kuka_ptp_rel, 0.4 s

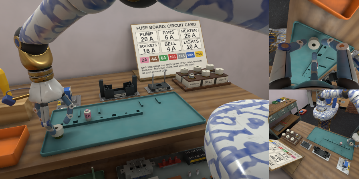R joints -72 68 -32 55 34 65 48, 388 522 52, -1 0 -100, 100 -9 -1, 48, tips 0 -32 146, 28 16 146, -27 16 147. Torso joints 579. Base. Camera -110 384 371, 88 -21 -43, -24 -97 -4

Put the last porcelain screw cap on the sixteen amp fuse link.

PTP_REL {A1 0.22, A2 1.03, A3 0.41, A4 -0.23, A5 0.12, A6 -0.89, A7 -0.02}
GRIP(34.5)
SET_thumb({thumb_x 0.0, thumb_y 7.1, thumb_z 0.6})
SET_index({index_x -5.1, index_y -2.7, index_z 0.0})
SET_middle({middle_x 5.2, middle_y -3.8, middle_z 0.0})
